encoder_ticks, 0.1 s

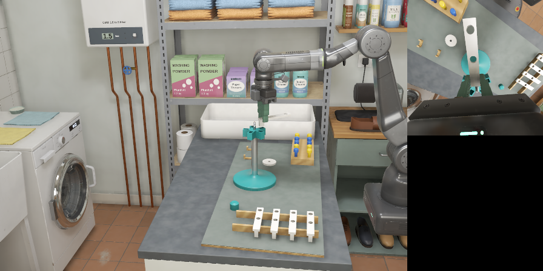R joints -1 28 65 0 87 149, 575 -52 266, 0 1 -100, -53 85 0, 21. Torso joints 454. Base. Camera 544 1570 819, 15 -92 -36, -99 -14 -4
2033,2361,2793,2052,3036,3748,21,454,0,0,2048

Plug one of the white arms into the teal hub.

2033,2361,2795,2051,3032,3749,0,454,0,0,2048
